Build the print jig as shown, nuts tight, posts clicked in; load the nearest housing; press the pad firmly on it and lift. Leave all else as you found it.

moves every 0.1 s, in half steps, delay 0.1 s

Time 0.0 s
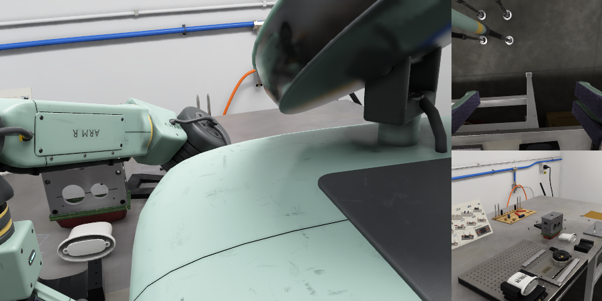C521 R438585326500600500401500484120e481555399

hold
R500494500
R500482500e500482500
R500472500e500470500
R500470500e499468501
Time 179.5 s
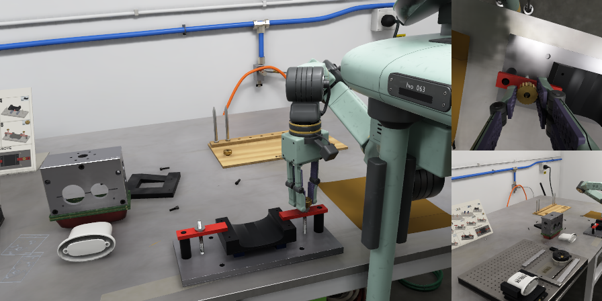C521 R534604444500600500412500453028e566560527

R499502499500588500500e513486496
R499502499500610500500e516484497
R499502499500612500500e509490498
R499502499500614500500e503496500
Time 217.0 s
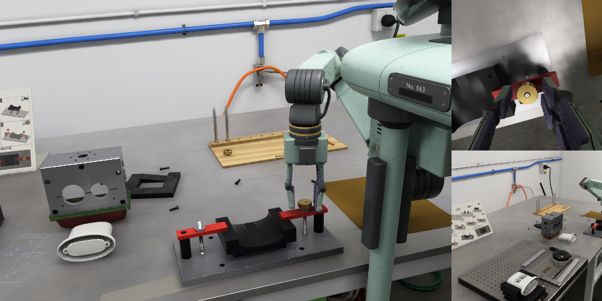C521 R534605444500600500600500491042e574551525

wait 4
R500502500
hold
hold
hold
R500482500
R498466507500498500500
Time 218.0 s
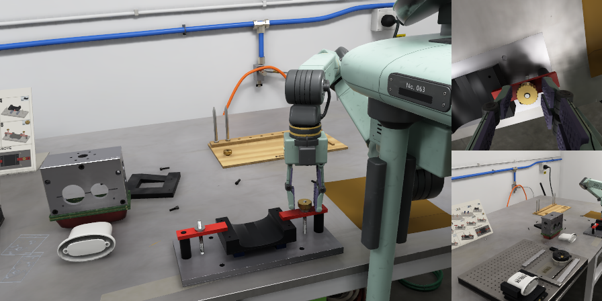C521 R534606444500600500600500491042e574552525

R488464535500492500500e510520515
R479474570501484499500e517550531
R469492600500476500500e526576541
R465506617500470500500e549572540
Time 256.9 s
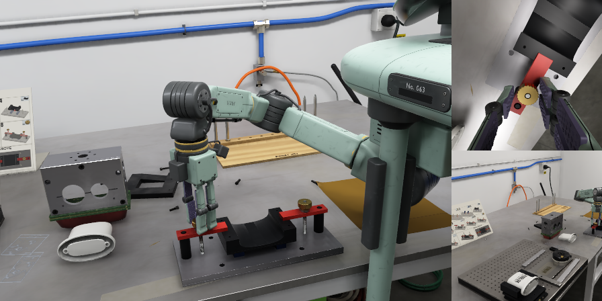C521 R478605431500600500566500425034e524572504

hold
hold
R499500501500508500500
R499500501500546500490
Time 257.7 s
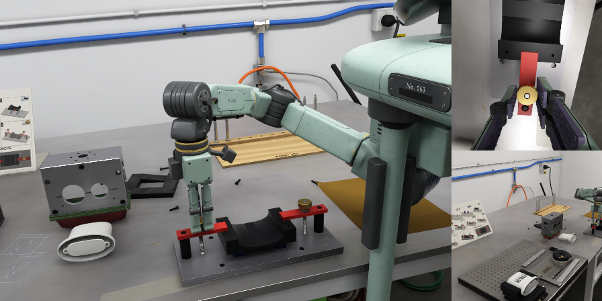C521 R478605430500600499521499402028e526567504

R499500501500616500500
R499500501501614501500e511476498
R499500501503614500500
R499500501501612499500e500498500
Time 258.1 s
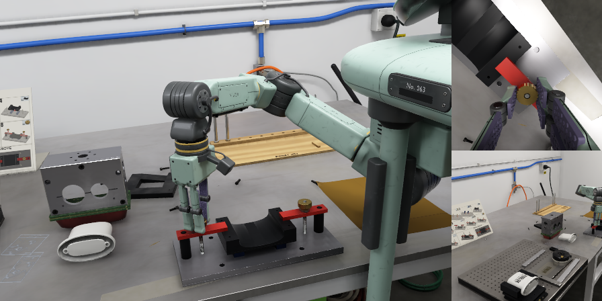C521 R478605430500600499443500418028e529561504

R499500501500616500500e497504500
R497500503501616499500e494510500
R497500503501614499500e500498497
R498500504501616499500e499502499
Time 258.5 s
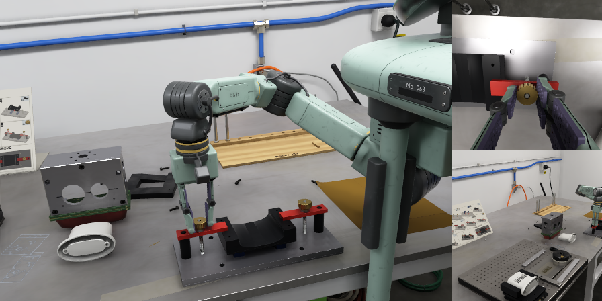C521 R478605430500600499401500484028e529560504

R498500504501616499500e501496499
R498500504501614499500e497502500
R500500503501616499500e500498500
R500500503501614499500e500500500
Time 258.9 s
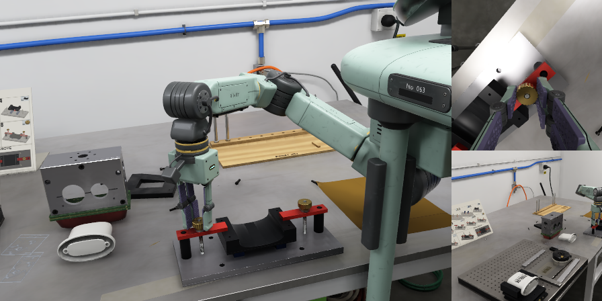C521 R478606430500600499421500561028e529560503

R500500503500614500500e503496500
R500500503500612500500e500502500
R500500503500614500500e501496499
R500500503500616500500e500500500
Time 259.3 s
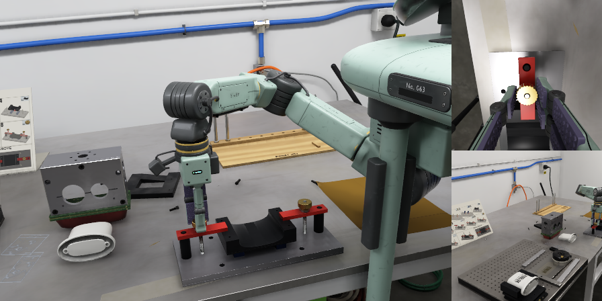C521 R478606430500600500489500599028e529560503

R500500503500616500500e501498501
R500500503500616500500e499502501
R500500503499616499500e503496500
R500500503499616499500e500502500
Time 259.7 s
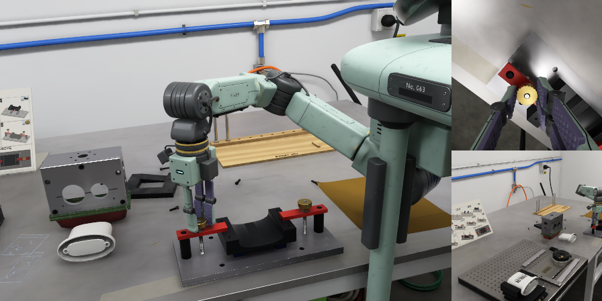C521 R478606430499600500565500576028e529560503

R500500503500616500500
R501500501500614500500e506488497
R500500500500610500500e501494499
R500500500500572500500
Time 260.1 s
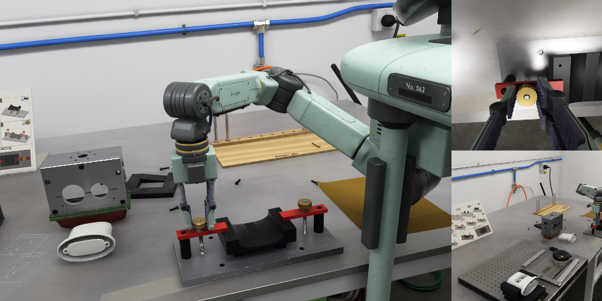C521 R478606431499600500600501506029e530558503

R500500503500530500500
hold
hold
R500500500500500500510
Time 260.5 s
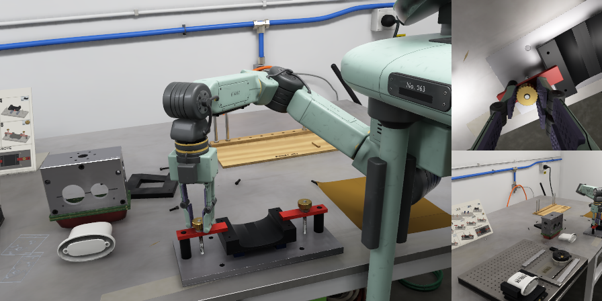C521 R478606430500600500597500474028e530558503

hold
hold
hold
R500500500500494500500
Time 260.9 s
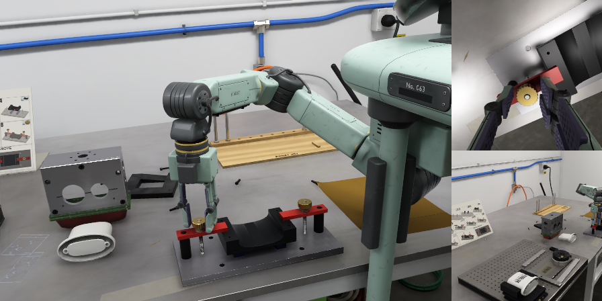C521 R478606431500600500597500474038e530558503

R500500500500464500500
R500500500500430500500e484530503
R500500500500412500500
R500500500501408501500
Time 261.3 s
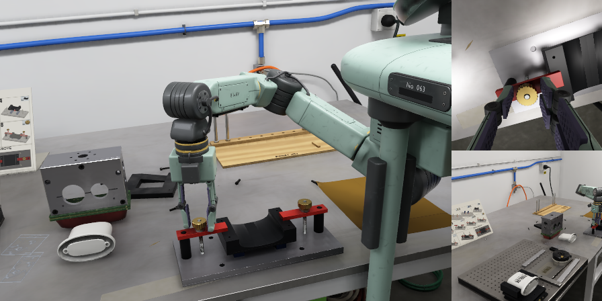C521 R478606431500600499600500499038e529561504

R500500500501406501500
R500500500500408500500e483534499
R500500500500410500500
R500500500500408500500e496506498
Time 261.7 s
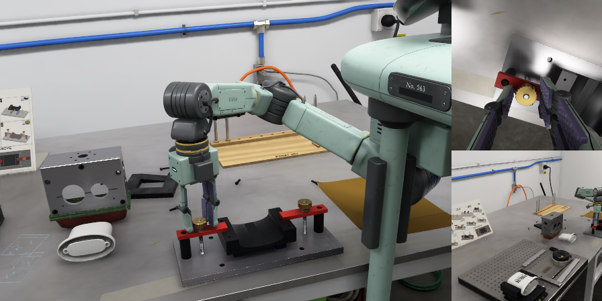C521 R478606431500600500579500561038e526567504

R501500499500408500500
R500500500500414500500e501496499
R500502500500446500500
R500500500501478501500
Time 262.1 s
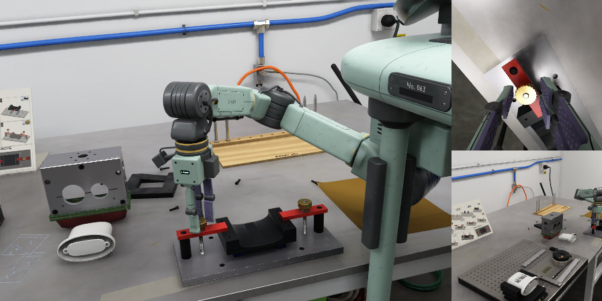C521 R478606430500600499527501596038e525569504

hold
R500500500500500500483
hold
hold
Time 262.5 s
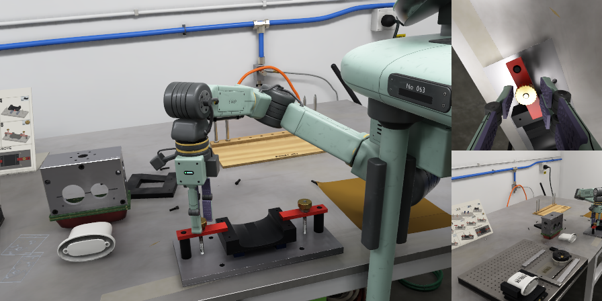C521 R478606431500600500517500599038e525569504

hold
hold
hold
R500500503500508500500
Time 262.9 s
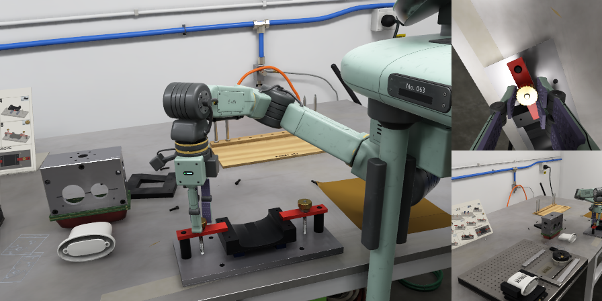C521 R478606430500600500517500599028e525569504

R500500503500546500490
R500500503501588499500
R500500503501610499500
R500500503500618500500
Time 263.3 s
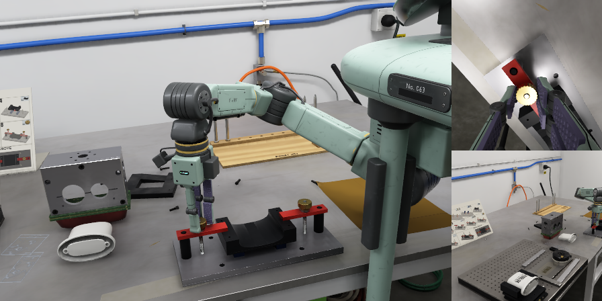C521 R478606430500600500545500589028e527565504

R500500503501620501500e513474499
R500498503500618500500e504490499
R500500503501616499500
R500500503500610500500e517466492
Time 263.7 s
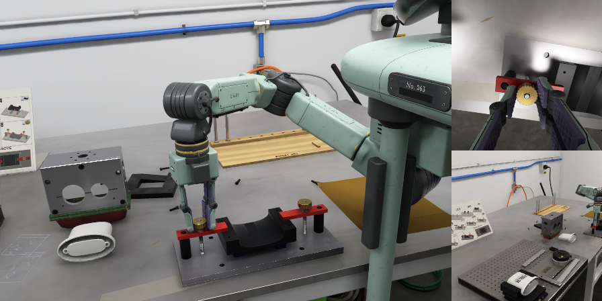C521 R478606430500600500596500528028e529560503

R500500500500570500500
R500498503500528500500
hold
hold
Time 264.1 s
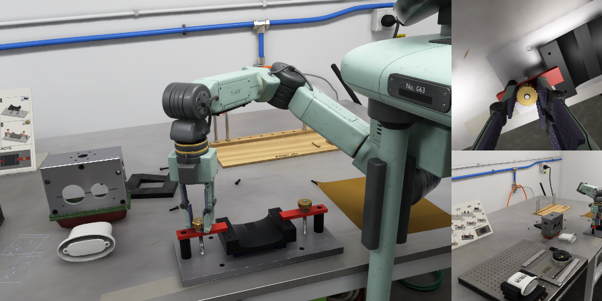C521 R478606430500600500597500477028e532555502

R500498500500502500514
hold
hold
R500500500
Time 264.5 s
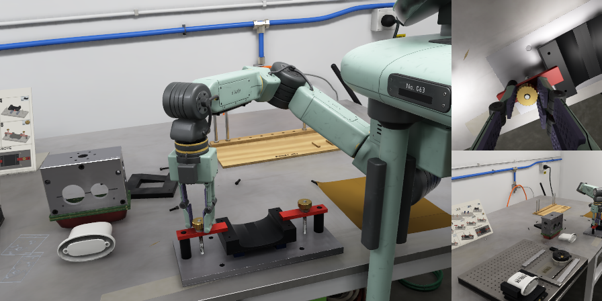C521 R478606431500600500597500476032e532555503

hold
hold
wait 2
R500482500
R501466507501498499484
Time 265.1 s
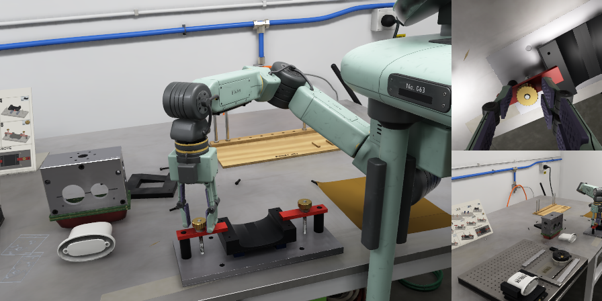C521 R478606431500600500597500476042e532555503

R502462538507498499500
R501470577511498498500
R504484609514496498500e539498538
R504496625516496497500e544504544
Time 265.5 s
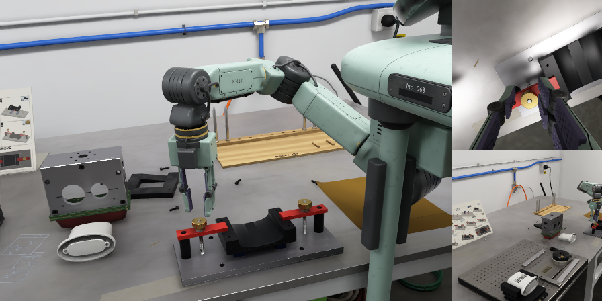C521 R478599438501600504597500477028e536552504

R504502636520496495500e548506545
R505502635520494495500
R505500635520494495500
R506500639520494495500
